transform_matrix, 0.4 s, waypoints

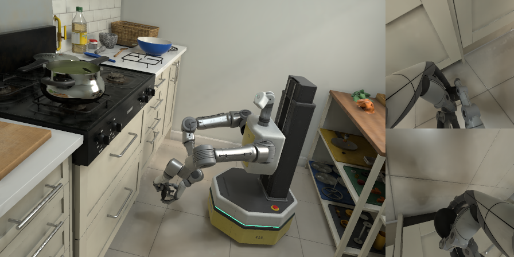R 590 84 227, 90 -33 -29, 2 69 -72, 76, tips 11 3 134, 26 95 135, 7 95 136, -11 46 62. L 598 83 238, -29 -11 -95, -94 21 26, 0, tips 17 -36 122, 20 -54 123, 7 -48 68, -11 -47 60. Base. Camera 708 1719 1408, -13 -91 -40, -99 7 15
right matrix: -0.435 0.016 0.900 0.590 -0.647 0.690 -0.325 0.084 -0.627 -0.723 -0.290 0.227; gripper: 0.076; thumb: 0.011 0.003 0.134; index: 0.026 0.095 0.135; middle: 0.007 0.095 0.136; ring: -0.011 0.046 0.062
left matrix: -0.175 -0.941 -0.291 0.598 -0.970 0.215 -0.111 0.083 0.167 0.263 -0.950 0.238; gripper: 0.000; thumb: 0.017 -0.036 0.122; index: 0.020 -0.054 0.123; middle: 0.007 -0.048 0.068; ring: -0.011 -0.047 0.060
base: 0.000 0.000 0.000

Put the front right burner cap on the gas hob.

right matrix: -0.435 0.017 0.900 0.591 -0.647 0.690 -0.326 0.084 -0.627 -0.724 -0.289 0.331; gripper: 0.062; thumb: 0.011 0.011 0.134; index: 0.026 0.092 0.136; middle: 0.007 0.093 0.135; ring: -0.011 0.045 0.062
left matrix: -0.175 -0.941 -0.291 0.598 -0.970 0.215 -0.110 0.083 0.166 0.263 -0.950 0.342; thumb: 0.020 -0.042 0.121; index: 0.021 -0.049 0.120; ring: -0.011 -0.046 0.060
